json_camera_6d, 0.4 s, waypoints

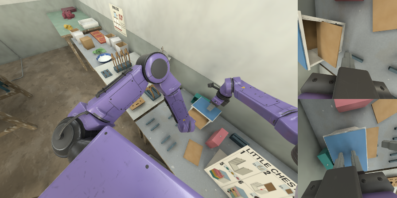R 412 56 660, -1 59 81, -79 49 -37, 24. L 271 172 684, 41 21 88, -66 74 13, 0. Base. Camera 772, 0 -58 -81
{"right": {"position": [0.412, 0.056, 0.660], "rotation": [0.619, 0.637, -0.459, -0.785, 0.494, -0.373], "gripper": 0.024}, "left": {"position": [0.271, 0.172, 0.684], "rotation": [0.624, 0.642, -0.447, -0.663, 0.737, 0.132], "gripper": 0.000}, "base": [0.000, 0.000, 0.000]}

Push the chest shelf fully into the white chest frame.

{"right": {"position": [0.415, 0.054, 0.666], "rotation": [0.619, 0.637, -0.459, -0.785, 0.499, -0.366], "gripper": 0.024}, "left": {"position": [0.277, 0.174, 0.680], "rotation": [0.625, 0.637, -0.452, -0.640, 0.749, 0.171], "gripper": 0.000}, "base": [0.000, 0.000, 0.000]}
